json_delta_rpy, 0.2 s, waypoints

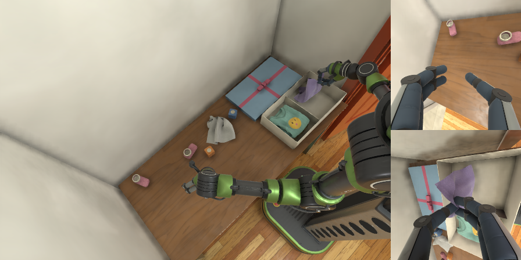R 406 -329 198, 41 1 -91, -91 -4 -41, 0, tips 0 -5 144, 12 5 146, -12 4 146. L 446 501 252, 41 43 -80, 14 -90 -41, 34, tips 0 26 146, 12 -25 147, -12 -25 147. Base. Camera 155 529 1257, 42 -18 -89, -65 -75 -15

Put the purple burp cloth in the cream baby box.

{"right": {"position": {"x": -12.6, "y": -0.5, "z": -10.9}, "rotation": {"roll": -0.2, "pitch": -0.4, "yaw": 0.0}, "thumb": {"thumb_x": 0.0, "thumb_y": 21.3, "thumb_z": -12.6}, "index": {"index_x": 0.0, "index_y": -15.9, "index_z": -7.8}, "middle": {"middle_x": 0.0, "middle_y": -15.7, "middle_z": -8.3}}, "left": {"position": {"x": -0.3, "y": 0.9, "z": -0.6}, "thumb": {"thumb_x": 0.0, "thumb_y": -0.2, "thumb_z": -0.1}, "index": {"index_x": 0.0, "index_y": 0.1, "index_z": -0.1}, "middle": {"middle_x": 0.0, "middle_y": -0.9, "middle_z": 0.2}}, "base": {"forward": 0.1, "left": 0.3, "turn_left": 0.0}}
